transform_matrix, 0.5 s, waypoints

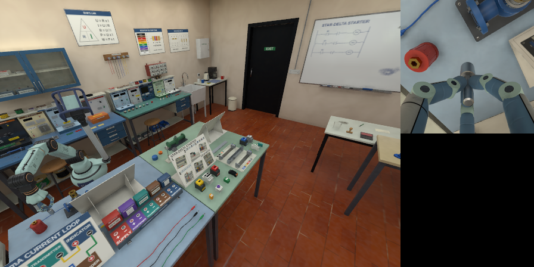R 553 51 1041, 0 0 -100, 50 87 0, 5, tips 0 -9 146, 10 5 146, -10 6 146. Base. Camera 1438 863 1894, -83 22 -52, 29 95 -7
matrix: -0.868 0.496 -0.001 0.553 0.496 0.868 -0.002 0.051 -0.001 -0.002 -1.000 1.041; gripper: 0.005; thumb: 0.000 -0.009 0.146; index: 0.010 0.005 0.146; middle: -0.010 0.006 0.146
base: 0.000 0.000 0.000

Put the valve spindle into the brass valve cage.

matrix: -0.868 0.496 -0.004 0.483 0.496 0.868 -0.002 0.099 0.003 -0.004 -1.000 1.097; gripper: 0.025; thumb: 0.000 0.014 0.130; index: -0.019 -0.012 0.121; middle: 0.021 -0.011 0.120
